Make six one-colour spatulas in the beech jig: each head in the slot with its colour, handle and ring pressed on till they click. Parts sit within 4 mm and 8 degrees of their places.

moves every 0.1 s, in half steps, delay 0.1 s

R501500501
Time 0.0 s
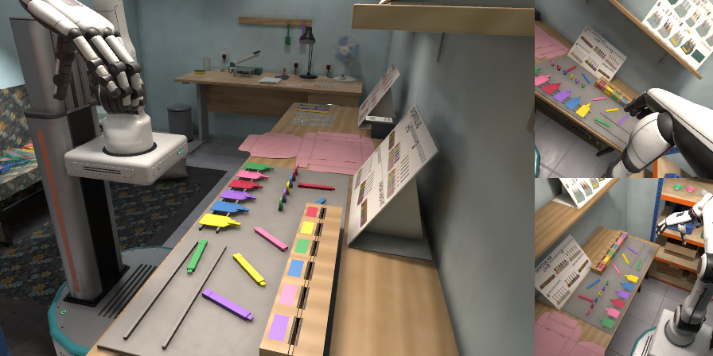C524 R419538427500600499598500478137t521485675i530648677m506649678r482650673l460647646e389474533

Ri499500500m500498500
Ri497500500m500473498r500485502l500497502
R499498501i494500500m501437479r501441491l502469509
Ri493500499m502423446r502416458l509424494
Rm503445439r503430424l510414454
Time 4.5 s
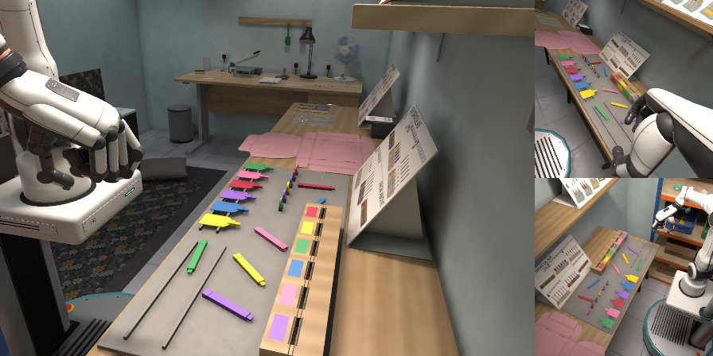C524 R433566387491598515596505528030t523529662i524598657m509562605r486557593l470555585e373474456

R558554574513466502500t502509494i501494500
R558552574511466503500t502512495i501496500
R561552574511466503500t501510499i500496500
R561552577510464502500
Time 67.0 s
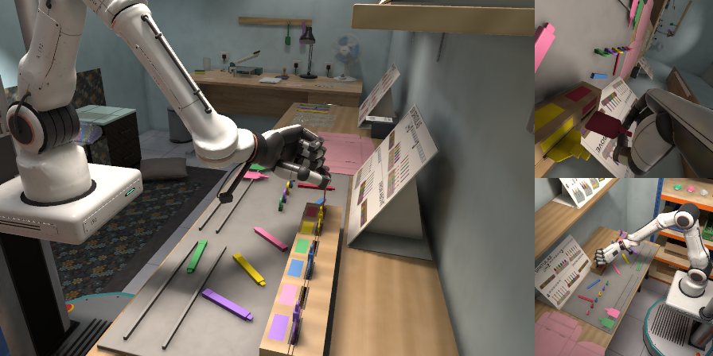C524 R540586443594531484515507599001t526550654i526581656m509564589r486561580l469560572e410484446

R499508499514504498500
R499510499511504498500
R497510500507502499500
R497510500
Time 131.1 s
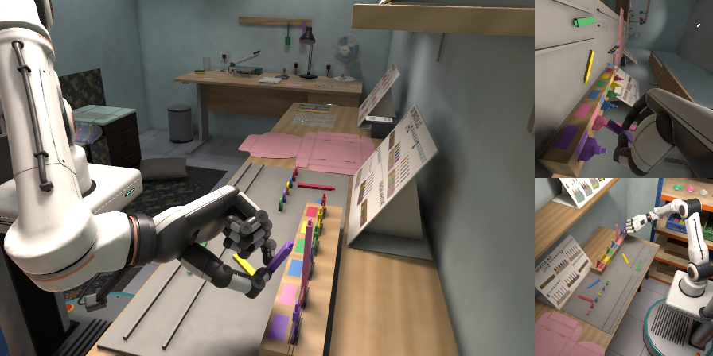C524 R506587362590541488520484597001t525550654i526581657m509564589r486561579l469559572e402498407

R531482474473506457500
R526492481477506464500
R520496487481506474500
R512500492488506484500
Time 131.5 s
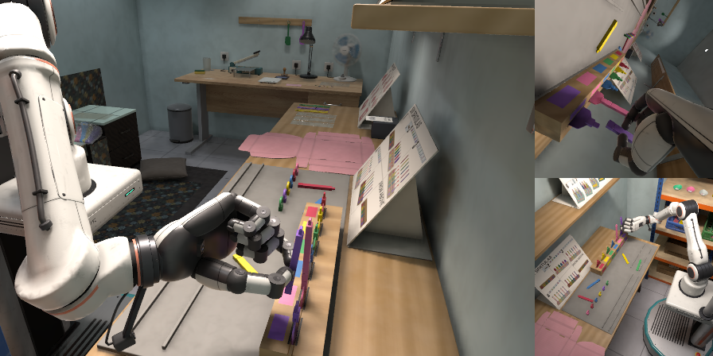C524 R514581355598508479521496598001t525550654i526581657m509564589r486561580l469559572e405504403

R504504499495504491500
R500504503
hold
hold
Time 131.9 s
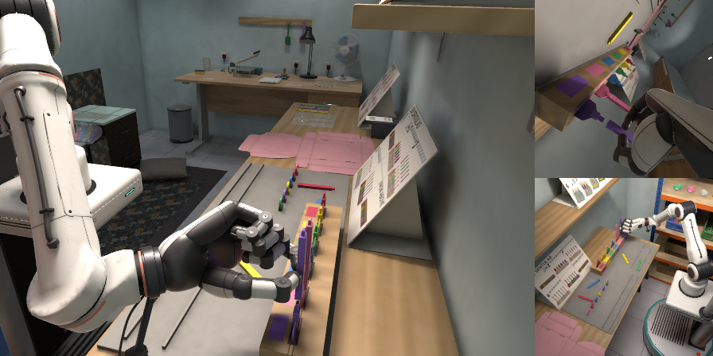C524 R516581354597499476524500597001t525550654i526581657m509564589r486561580l469559572e407506402

hold
R497502500
R497506500
R499508501501498501500
R499506501
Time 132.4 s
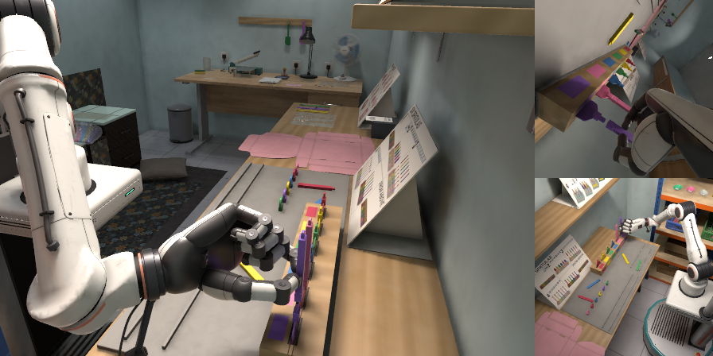C524 R515583354597499477523500597001t525550654i526581657m509564589r486561580l469559572e407507401

R499502501501500501500
hold
hold
R499498501
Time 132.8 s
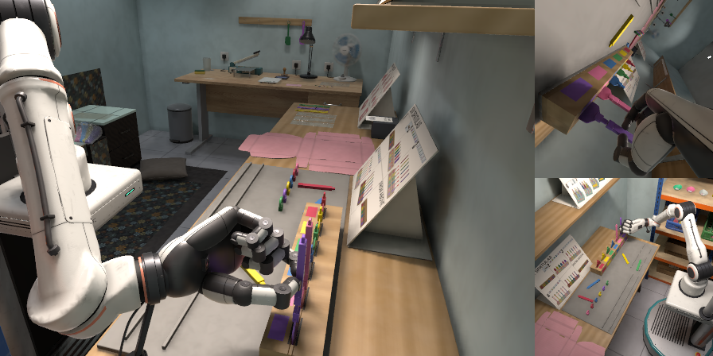C524 R515584354597501477523499597001t525550654i526581657m509564589r486561580l469559572e407507401

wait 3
R497498503
R496500501
R496504501
R499508501
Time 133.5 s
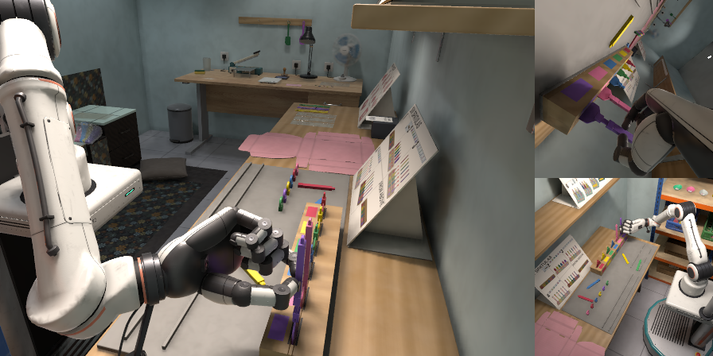C524 R515584354597501477523499597001t525550654i526581657m509564589r486561580l469559572e407507400

hold
hold
R497498503
hold
hold
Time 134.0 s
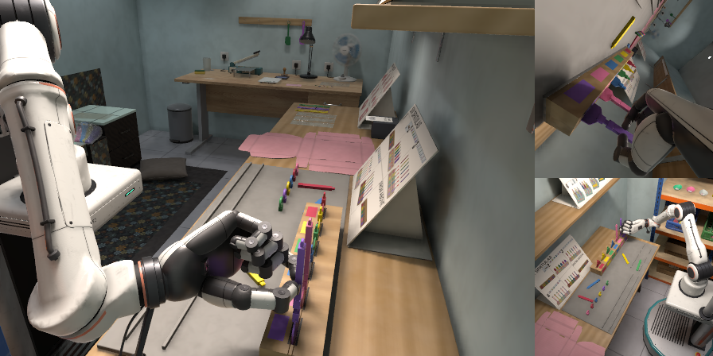C524 R515585354597501477523499597001t525550654i526581657m509564589r486561580l469559572e407508400

R499502501
R500508503
R500512503
R499510501
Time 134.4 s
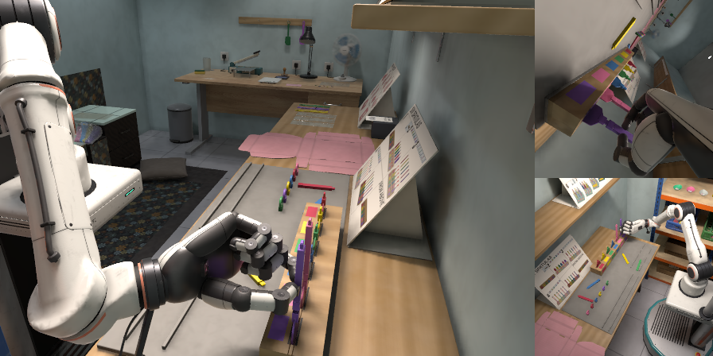C524 R515586354597501477523499597001t525550654i526581657m509564589r486561580l469559572e407508399

R497506503
R497508503
hold
R499506501500500500500
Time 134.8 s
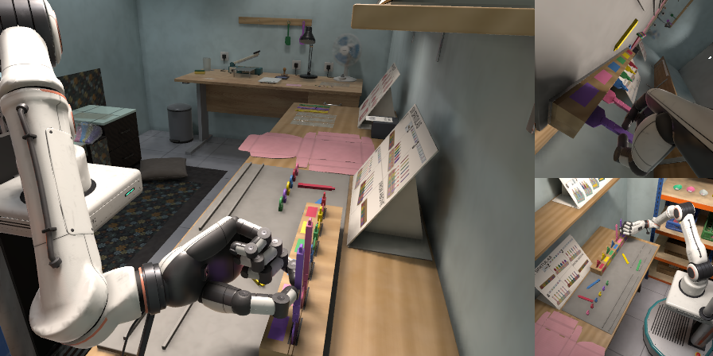C524 R515588354597500477523499597001t524550654i526581657m509564589r486561580l469559572e408509399

hold
hold
R498496504
R498490504
hold
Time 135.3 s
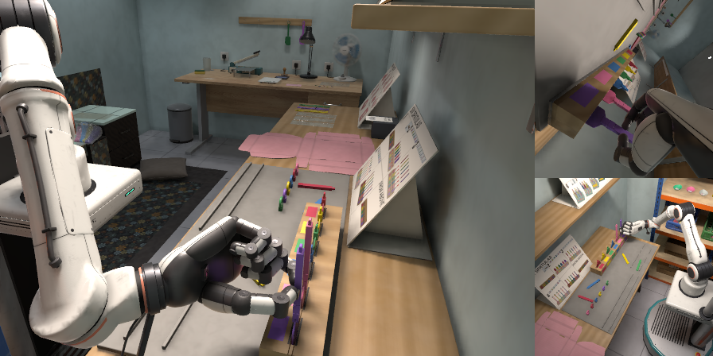C524 R515587354597501477523499597001t524550654i526581657m509564589r486561580l469559572e408509399

hold
R499496501
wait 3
R499500501501500499500
R499502501
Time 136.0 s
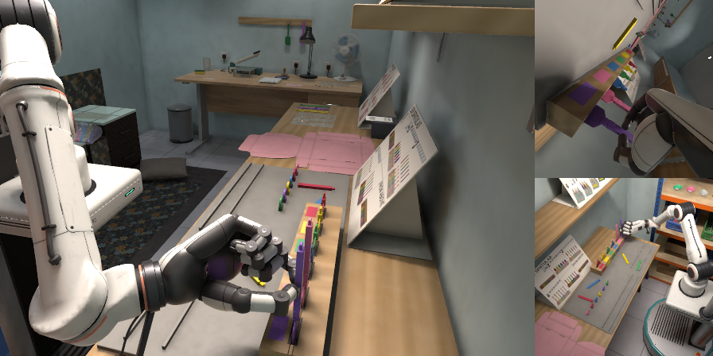C524 R515587354597500477523499597001t524550654i526581657m509564589r486561580l469559572e408509399

R499502501
R500502503
hold
hold
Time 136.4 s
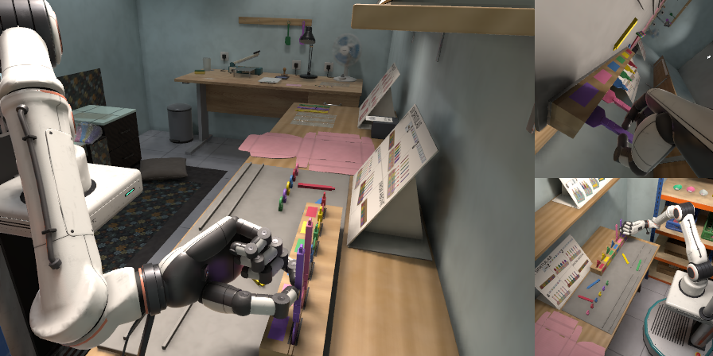C524 R515588354597500477523498597001t524550654i526582657m509564589r486561580l469559572e408510399

hold
Rt502507497i501493497
Rt501500500i500499500l500500501
Rt500499500i500501500l500500501
Rt500498500i500502500l501500500
Rt500498499i500502499l500500499
